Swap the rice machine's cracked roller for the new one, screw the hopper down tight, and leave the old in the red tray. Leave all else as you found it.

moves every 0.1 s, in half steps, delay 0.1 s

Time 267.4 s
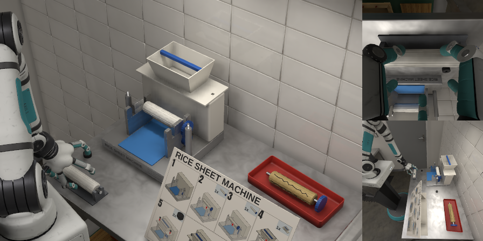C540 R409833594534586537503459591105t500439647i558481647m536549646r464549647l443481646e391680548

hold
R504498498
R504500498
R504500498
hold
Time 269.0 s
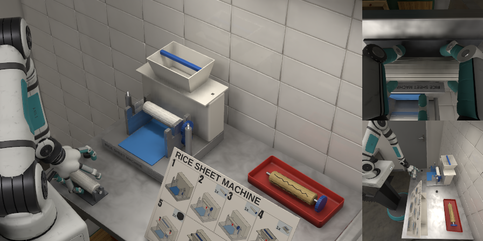C540 R412843598534586537503459591105t500439647i558481647m536549646r464549647l442481646e393688557

hold
R499498497
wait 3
Rt500503500i497501500m498497500r502497500l504501500
Rt500505500i495501500m497496500r503496500l505502500
Rm497496500
Rt500505500i495501500m497496500r503496500l505502500
Rt500505500i495502500m497496500r503496500l505501500
Rt500505500i495502500m497496500r503496500l505501500
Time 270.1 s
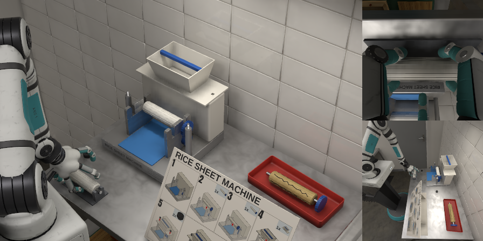C540 R412843598534586537503459591096t500445647i553482647m533545647r467545647l447483646e393688557

Rt500501500i495502500m497496500r503496500l505501500
Ri501500500m497496500r503496500l505502500
Ri501500500m497496500r503496500l505502500
Rm497496500r503496500l504502500
Rm497496500r503496500l505501500
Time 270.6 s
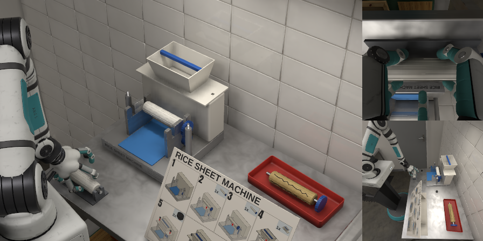C540 R412843598534586537503459591084t500447647i551483647m529539647r471540647l455485646e393688557

Rm497496500r503496500l505501500
Rm497496500r503495500l505501500
Rm497496500r503495500l504502500
Rm497496500r503495500l504502500
Rm497496500r504496500l504502500
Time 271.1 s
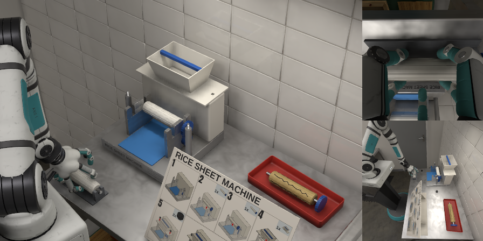C540 R412843598534586537503459591075t500447647i551483647m525533647r476533647l461487646e393688557

Rm497496500r504496500l504501500
Rm497496500r504496500l504501500
Rm497496500r503495500l504501500
Rm497496500r503495500l504501500
Rm497496500r503495500l504501500
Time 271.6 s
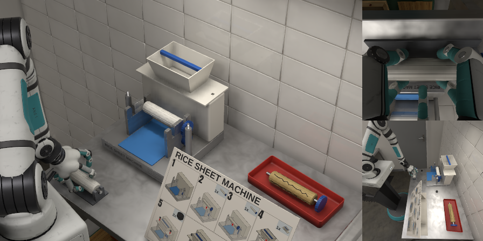C540 R412843598534586537503459591065t500447647i551483647m520528647r481527647l467489646e393688557

Rm497496500r503495500l505501500
Rm497496500r503495500l505501500
Rm497495500r504495500l505502500
Rm497495500r504495500l506502500
Rm496494500r504495500l506501500
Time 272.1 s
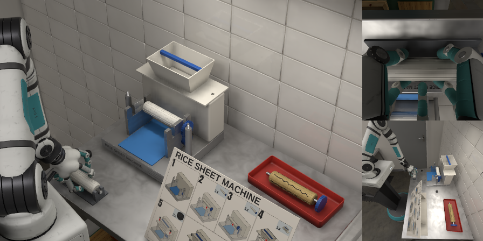C540 R412843598534586537503459591055t500447647i551483647m517523647r485520647l471491647e393688557

Rm496494499r504495499l507501499
Rm496493499r504495499l507501499
Rm496493499r504495500l507501499
Rm497493499r503496500l507501499
Rm496493499r503496500l507501499
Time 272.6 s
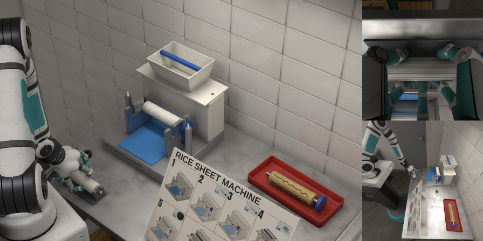C540 R412843598534586537503459591045t500446647i551483647m512518648r491513647l477494648e393688557

Rm496493499r503495500l507501499
Rm496492499r503495500l508501499
Rm496492499r504495501l508501499
Rm496491498r504494502l508501499
Rt500501500m495489500l509501498
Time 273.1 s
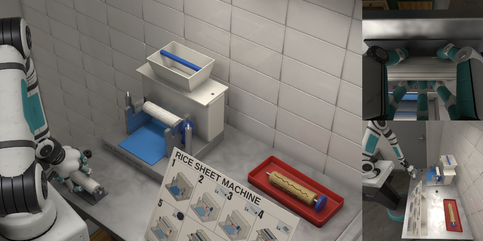C540 R412843598534586537503459591036t500446647i552482647m507514649r495507648l482496648e393688557

R499500497i500501500m495489499l510501498
Rr503498499l510502498
Rt500500499l512502500
Rt500504499i495503499m493486493r506493495l515503496
Rt500514498i482507497m485476485r514482487l523505484
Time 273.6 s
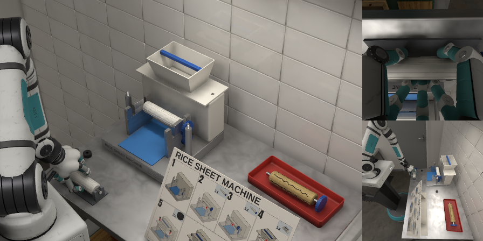C540 R412843598534586537503459591034t500445647i552482647m506512653r495505650l485497652e393688557

Rt500522495i471511492m478467474r520474477l533509472
Rt500525494i468512490m476465470r521472474l534510469
Ri470514491m477467471l533510472
Rr520474475
hold
R499498497
R499486497
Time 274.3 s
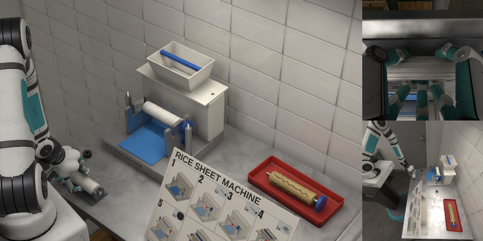C540 R412843598534586537503459591028t500446646i549481646m505508651r497502649l489497649e393688557

R499468497
R499448497i471516491
R501434496
R501434498
R501446498
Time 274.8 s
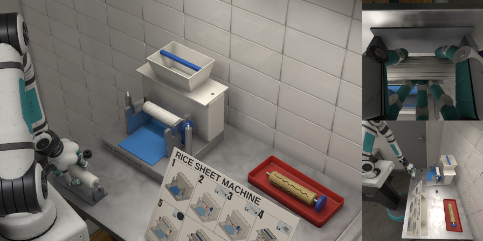C540 R412833598534586538503459591028t500446646i549480646m505508651r497502649l489497649e394680549

R501464498
R499484497i472517491
hold
hold
hold
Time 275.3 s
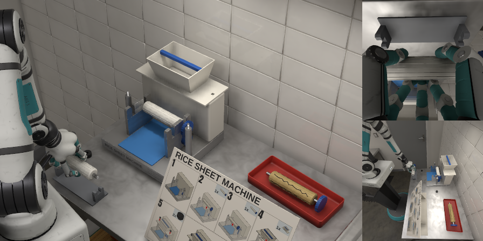C540 R412825598534586537503459591028t500446646i549481646m505508651r497502649l489497649e395674542

R521490497507516507500
R543482497517534514500
R563474496528552519500
R578468499535564523500i472518491r519474475
R585466499539570528500
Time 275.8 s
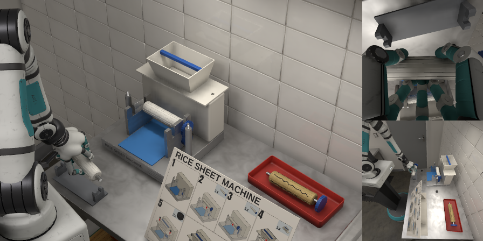C540 R420822598535585540528450582028t500446646i549481646m505508651r497502649l489497649e399673540

R588464499542572531500
R589464497542572531500
R587464496544572532500
R586464497544570532500
R586464497544568535500i473519490
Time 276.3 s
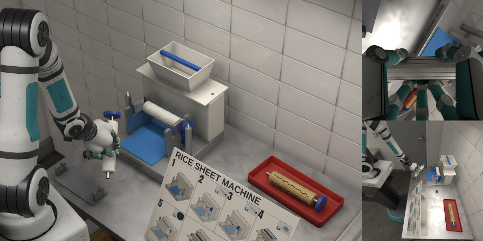C540 R447812599541578547584448514028t500446646i549481646m505508651r497502649l488497649e413668531

R584466496546566536500
R583466498547564534500
R582464500545562533500
R582466497546560536500
R580466496546558536500
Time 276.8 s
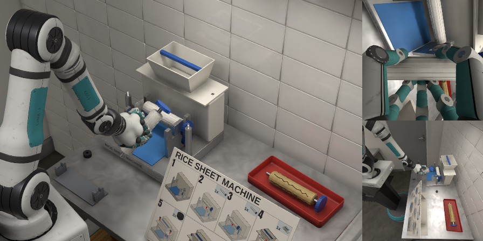C540 R468804599546572552585481451028t500446646i549482646m504508651r497502649l488497649e419667526

R579466497546556536500
R579468497548554537500
R577468496548552537500
R574468497545550537500
R570470496543546536500
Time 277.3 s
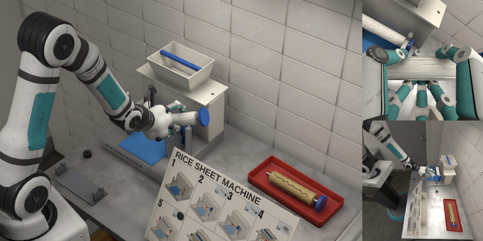C540 R490795599550565557545536419028t500447646i549482646m504508651r496502649l488497649e426667522

R557476497536538529500
R540482498525526519500i474518491r520473474
R519488496513514509500
hold
hold
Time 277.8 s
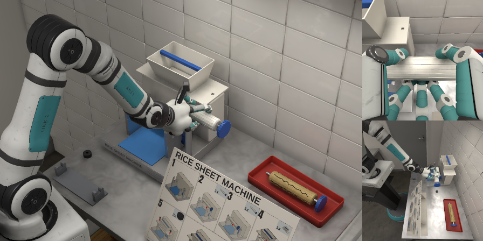C540 R504790600552561559509565425028t500447646i549482646m504508651r496502649l488497649e431668520

hold
hold
B499506500
B497516500
B495527500
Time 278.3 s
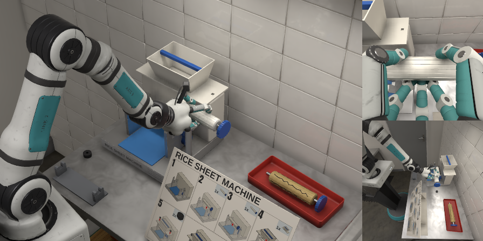C540 R503790600553561559509565425028t500447646i549482646m504508651r496502649l488497649e430668521

B494537500
B493544500
B492549500
B491551500
B491550500
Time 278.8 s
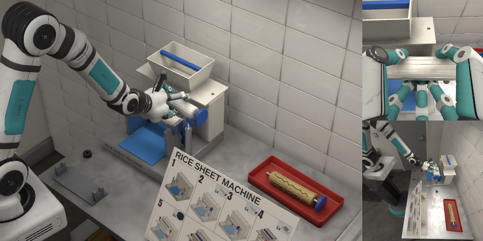C540 R485790616553561559509565425028t500447646i549482646m504508651r496502649l488497649e414668535

B492547500
B493542500
B494535500
B496525500
B498514500
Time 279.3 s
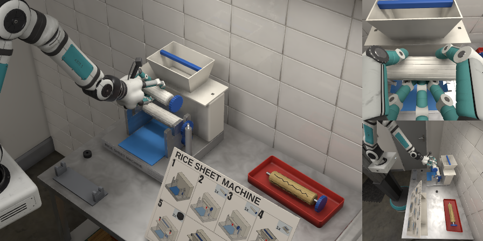C540 R468790632553561559509565424028t500447646i549482646m504508651r496502649l488497649e396668551

Ri475519492r521472473
hold
hold
hold
hold
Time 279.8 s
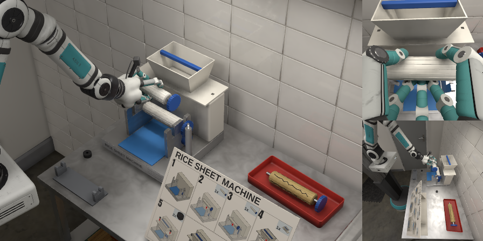C540 R467790633553561559509565425028t500447646i549482646m504508651r496502649l488497649e393668554

hold
hold
hold
R501520496497500501500
R499546494493498503500
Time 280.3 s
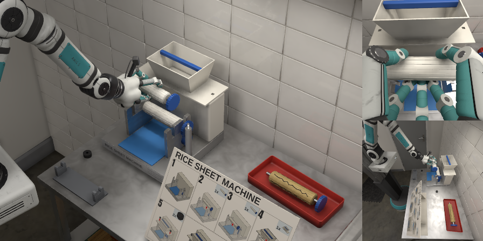C540 R467791633553561559509565424028t500447646i549482646m504508651r496502649l488497649e393668554

R499572494492496504500
R500582493491496506500
R500570493492498504500
R500546493496498502500
R499520494497500501500t499523495
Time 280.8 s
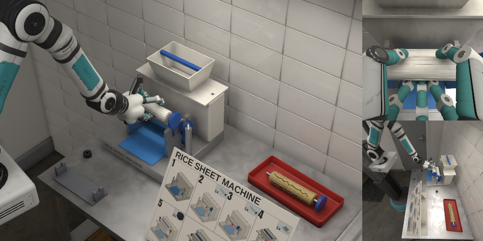C540 R467810632548568555509559420028t500447646i549482646m504508651r496502649l488497649e402676563

hold
R499496497500500500500
R499498497
hold
R499500497
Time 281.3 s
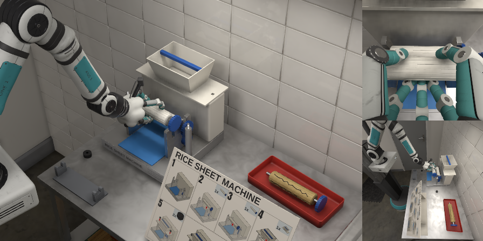C540 R467812632548569555508558419028t500447646i549482646m504508651r496502649l488497649e404678564

R499510497499498504500
R498524499497498508500
R499526497497500505500
R499522497495500504500
R498520496495500504500
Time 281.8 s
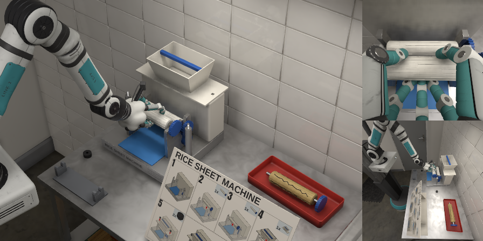C540 R467818632545572553506556418028t500447646i549482646m504508651r496502649l488497649e407681567

R498522496497500505500
R499524497497500505500i476518492r522472472
R501526496495500504500
R499522497495500504500
R499514497496500502500
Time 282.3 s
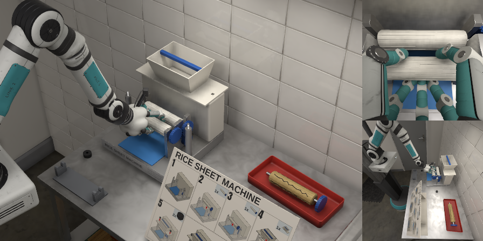C540 R466825632542576550504553415028t500447646i549482646m504508651r496502649l488497649e409685569

R498506496
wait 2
R499500497t499517497i480510496m483474481r517478481l526508482
Rt500506500i494505500m494491495r506492495l510503495
R499498497t500499500i500501500m500500499r500500499l499500500
Ri500501500m500501498r499501498
Ri500501499m501500497r499502497
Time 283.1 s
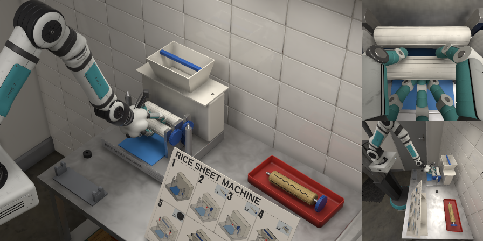C540 R466827632541577549504552415031t500445647i550481647m505510652r496503649l486496650e410686570

Rt500500499i501501500m501500498l501500499
Rt500498500i503500500m501501498r498503499l499499499
Rt500493500i507500500m504504498r495507500l496498498
Rt500489500i511499500m507507497r492513500l491496497
Rt500488500i511498500m510512498r489517501l486495498
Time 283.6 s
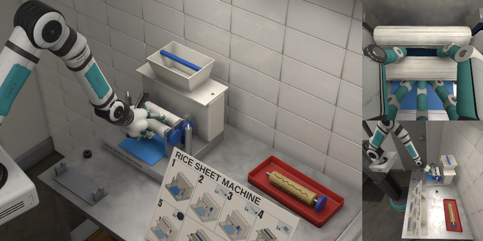C540 R466827632541577549504552415042t500440646i555481646m508513648r493508646l483495649e410686570

Rt500490500i511497500m512515499r487519501l482494499
Rt500491500i510497500m513517500r486520500l480493499
Rt500492500i509498500m513517500r487519500l479493499
Rt500495500i505499500m512515500r489516500l482494500
Rt500499500i502500500m510513500r491513500l485495500
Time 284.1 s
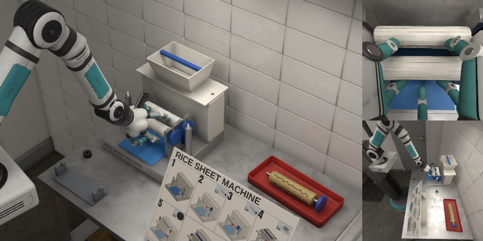C540 R466827632541577549504552415087t500425646i570477647m523532647r476532647l460487647e410686570

Rt500501500i499500500m508511500r492511500l489496500
Rt500502500i498501500
Rt500503500i497501500r497505500
Rt500503500i497501500
Rt500503500i497501500
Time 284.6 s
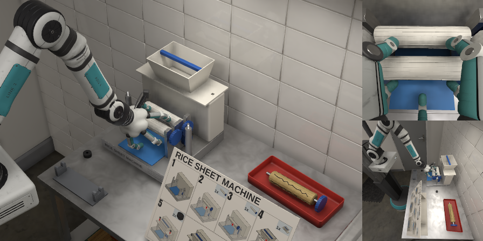C540 R466827632541577549504552415111t500427646i568478647m535548647r465548647l443481647e410686570

Rt500503500i497501500m501501500
Rt500503500i497501500
Rt500503500i497501500
Rt500503500i497501500
Rt500503500i497501500
Rt500503500i497501500
Rt500503500i497501500
Rt500503500i497501500
Rt500503500i497501500
Rt500503500i497501500
Rt500503500i497501500
Ri497501500
Rt500503500
hold
R498496496
R498494496
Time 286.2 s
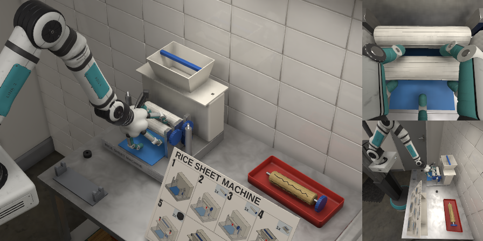C540 R466827632541577549504552415104t500439646i557481646m535548647r465548647l443481647e410686570

hold
R498496496
R498494496
hold
R498496496
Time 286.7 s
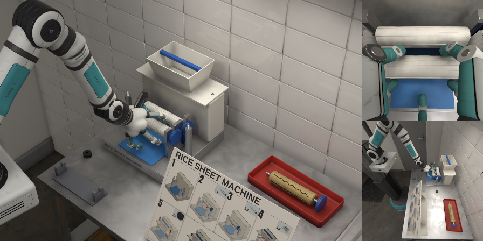C540 R466826632541577549504552415104t500440646i557481646m535548647r465548647l443481647e409685570

R498496496
hold
hold
hold
R494482491t500504500i496501500m498498500r502497500l503501500
R488464482t500507500i493502500m496495500r504494500l507502500
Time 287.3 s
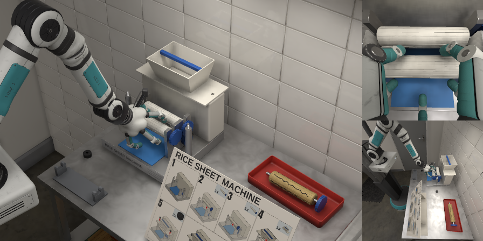C540 R465825632541577549504552415104t500440646i557481646m535548647r465548647l443481647e409685569

R483440479t500510500i490503500m494492500r506492500l510503500
R486420481t500511500i489503500m493491500r506491500l511504500
R498406496493494496500t500511500i489504500m493490500r507491500l511504500
R513398513486488493500t500511500i489504500m493490500r507490500l511504500
R528398531484490494500t500511500i489504500m493490500r507490500l511504500
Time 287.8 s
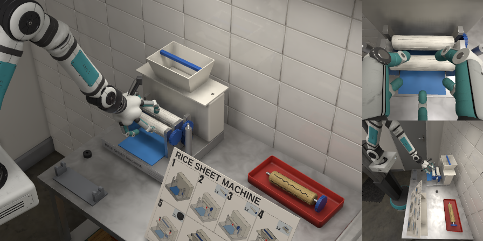C540 R463805629541578547508549413075t500455646i543486647m527537647r473537647l457486647e396671557

R536404539485494497500t500502500i497501499m498497499r502497499l503501499
R536412539482488495500t500509498i488504496m492489496r508489496l513504496
R533420534478476490500t500502500i498500500m498498500r502498500l502500500
R529430532471458483500t500504501i498501501m499498501r501498501l502501501
R529438532465442477500t500502500i497501500m498497500r502497500l503501500
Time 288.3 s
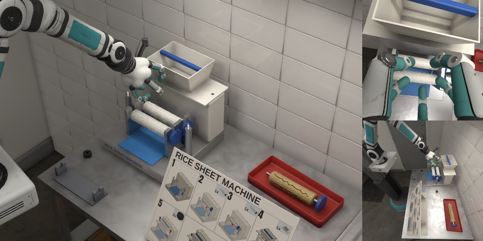C540 R471783638541582540521534408050t500466645i532490645m519526645r481526645l469490645e392668554

R531446533463434475500t500500501i501500501m500500501r500500501l499500501
R533452534461430476500t500499500i500500501l500500501
R535458538461424476500t500499500
R539464543461420476500m501501500r499501500
R544472546463422480500
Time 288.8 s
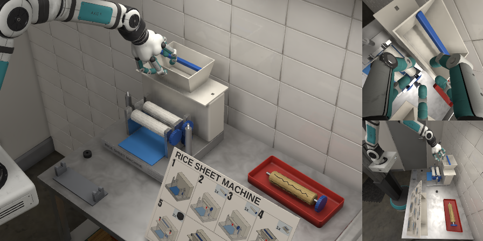C540 R481768650536587533581489443052t500466646i533489647m520527647r480527647l468490647e397673561

R545482547466422482500
R544498546472426484500
R541514542477432484500
R527526528485454490500
R512532511493480496500
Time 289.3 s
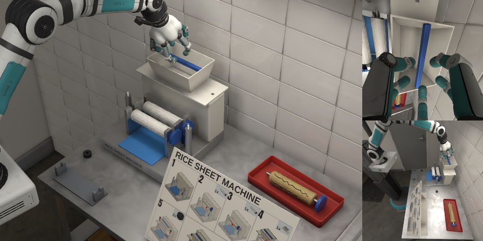C540 R493768663528591529594467512053t500466646i533490647m520528647r480527647l468490647e408686572

R502520501
R499506497
R499498497503500499500
hold
hold
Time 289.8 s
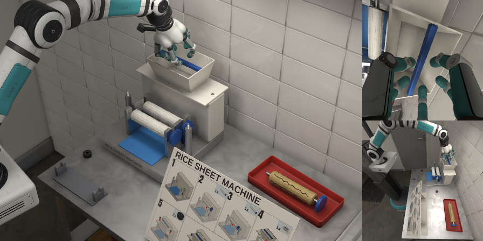C540 R493772664528591529593467516053t500466646i533490647m520528647r480527647l468490647e409688573

R501512498
R504526501
R505530503
R503522502
R501512498
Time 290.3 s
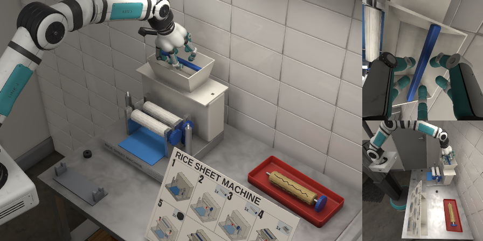C540 R494777665528591530593467516053t500466646i533490647m520528647r480527647l468490647e410690574

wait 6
R499496494
hold
hold
Rr499499500
hold
Rt500503500i496501500m498497500r502497500l504501500
Rt500504500i494502500m497496500r503496500l505502500
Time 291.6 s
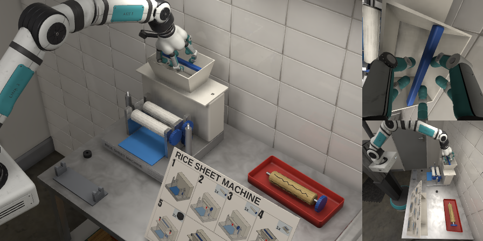C540 R495779665528591530593467516053t500466646i533490647m520528647r480528647l468490647e411691574

Rt500504501m497496500r503495500l506502500
Rt500504501i494502500m497496500r503495500l506502500
Rt500505500i494501500m497496500r503495500l506502500
Rt500506499i493501499m497496499r503494499l506502499
Rt500506499i493502499m497495499r504494499l501500499
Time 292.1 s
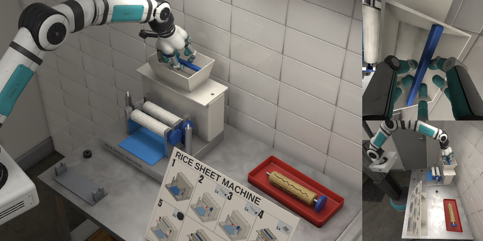C540 R495779665528591530593466516039t500473647i526492648m516522647r484523648l475492648e411690574

Rt500501500i492502499m497496500r504494499
Rm497497500r503494499
Ri492501499m497497500r503493499
Ri492501499m497496500r503493499
Ri491501499r503493499
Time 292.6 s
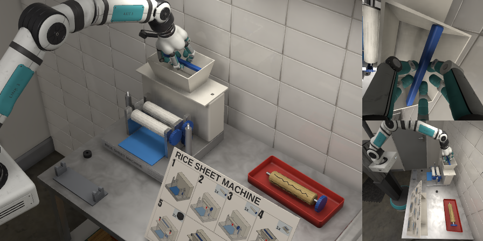C540 R495779665528591530593467516030t500474647i521495648m512517646r488519648l475491647e411691574

Ri491501498m497496500r504492499
Ri490501498m497496500
Ri490501498m497496500r504492498
Ri490501498m497496500r504491498
Ri489501499m497495500r504491498
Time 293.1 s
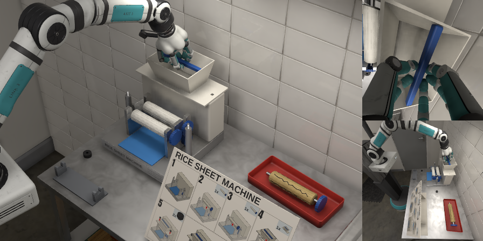C540 R495779665528591530593467516022t500473647i516498649m508511647r492515649l475491647e411691574

Ri488501500m497495500r504491498
Rm496494501r505489500
Rt500502499i488501496m495493501r505489499
Rt500510495i477504486m492489490r509484487l512505494
Rt500518491i467508477m486480479r516475476l523509487
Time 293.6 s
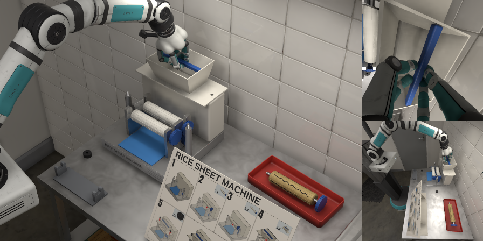C540 R495778665528591530593467516017t500473647i513499652m505507651r494512653l474490647e411691574

R499500497500500500500t500524487i462510468m483476471r520470468l529512481
Ri464509471m485478476r519472472l527511483
R501494498497500501500t500521489i465508473m486478478r519472474l526511484
R502490501491500506500i465509472m486478479r519473474
R505484503488500511500
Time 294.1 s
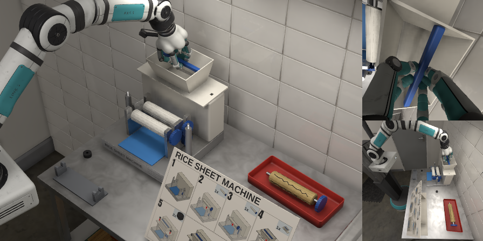C540 R494778665526593527593469518011t500475646i509499650m502505645r494509648l478490645e411691575

R505482503487500513500t500518491i468509477m488481483r517476478l521512488
R503480499488500511500t500520489i467510474m487480481r519475476l523513486
R501482498490500508500t500521489i466510473m487479480r519474475l524514485
R499484497494500506500l524514484
hold
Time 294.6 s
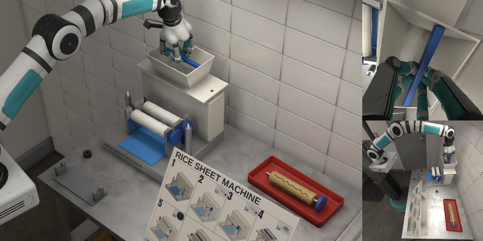C540 R495775666516597516596481521011t500475646i509499650m502504644r493509648l478490646e416702580

R501494496
hold
hold
R486496481499500502500
R472496467l524515484
